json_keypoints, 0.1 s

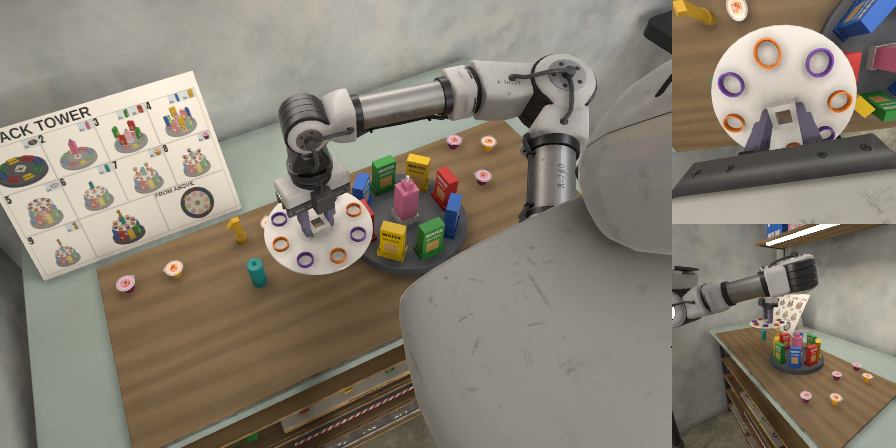R 615 129 162, 0 0 -100, 7 -100 0, 33. Base. Camera 82 297 862, 58 -22 -78, -42 -91 -6
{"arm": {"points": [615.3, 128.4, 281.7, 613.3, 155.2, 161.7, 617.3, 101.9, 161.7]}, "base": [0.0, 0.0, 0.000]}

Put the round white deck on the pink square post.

{"arm": {"points": [623.8, 76.1, 294.5, 622.3, 97.6, 174.5, 624.8, 54.1, 174.6]}}
